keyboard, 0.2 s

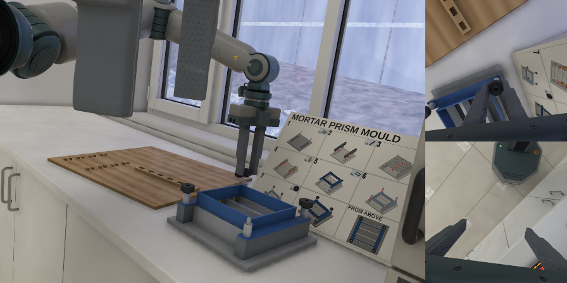R -30 14 232, 0 100 0, 21 0 98, 128. L 120 243 942, 0 100 0, 87 0 49, 30. Base. Camera 361, 2 19 98, 99 -13 0

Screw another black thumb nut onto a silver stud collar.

L> f4 w1 x30
